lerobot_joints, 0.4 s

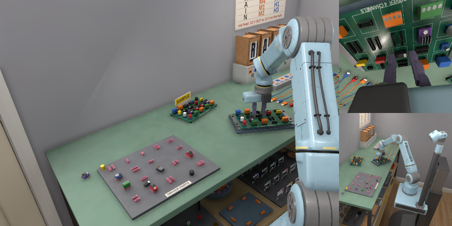R joints 45 37 9 90 -24 62 161, 487 -353 42, -1 0 -100, 53 85 0, 25. Torso joints 437. Base. Camera -110 469 577, 75 -47 -47, -57 -82 -8
{"j1.pos": 45.3, "j2.pos": 37.0, "j3.pos": 8.9, "j4.pos": 90.5, "j5.pos": -23.7, "j6.pos": 62.4, "j7.pos": 160.9, "grip.pos": 34, "t1.pos": 436.6, "forward.pos": 0.0, "left.pos": 0.0, "turn_left.pos": 0.0}

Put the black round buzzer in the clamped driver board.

{"j1.pos": 43.7, "j2.pos": 32.0, "j3.pos": 9.6, "j4.pos": 93.4, "j5.pos": -24.5, "j6.pos": 66.1, "j7.pos": 157.4, "grip.pos": 34, "t1.pos": 436.6, "forward.pos": 0.0, "left.pos": -0.1, "turn_left.pos": 0.0}
